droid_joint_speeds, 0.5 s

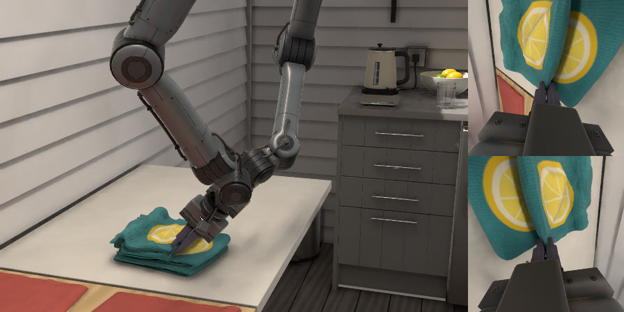R joints 20 20 -114 70 46 -49 -16, 291 -91 66, 66 4 -75, 75 5 66, 8. L joints 42 2 -145 73 -1 -73 59, 276 67 66, 66 4 -75, -75 -6 -66, 7. Torso joints 741. Base. Camera -414 1242 647, 41 -87 -26, -91 -42 -1

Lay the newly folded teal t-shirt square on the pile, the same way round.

[-0.05, -0.06, -0.11, -0.04, 0.28, -0.04, -0.10, 0.94, -0.14, 0.09, -0.05, -0.02, 0.91, -0.06, -0.85, 0.95, -0.001, 0.000, 0.000, 0.000]
